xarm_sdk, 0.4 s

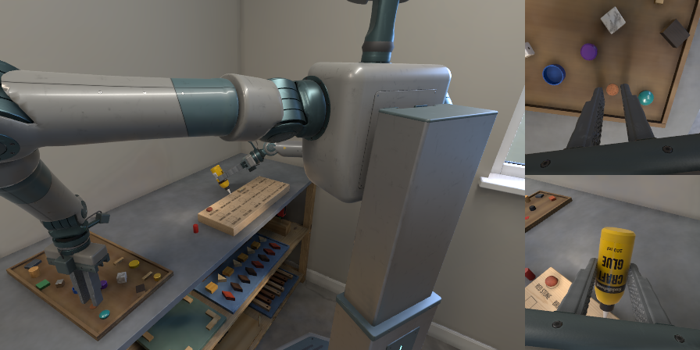R 641 186 122, 21 84 -50, 88 -38 -27, 42. L 229 676 37, 0 0 -100, -61 -79 0, 25. Base. Camera -415 515 614, 82 -41 -40, -44 -90 2
right.set_servo_cartesian([641.2, 186.3, 122.4, -151.1, -55.5, 42.3])
right.set_gripper_position(280)
left.set_servo_cartesian([228.7, 675.9, 36.5, 180.0, 0.0, -37.5])
left.set_gripper_position(163)
base.move(0.0, 0.0, 0.0)

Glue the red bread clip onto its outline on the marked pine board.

right.set_servo_cartesian([641.2, 186.2, 122.8, -151.0, -55.6, 42.2])
right.set_gripper_position(253)
left.set_servo_cartesian([228.2, 676.0, 17.9, 180.2, 0.0, -37.5])
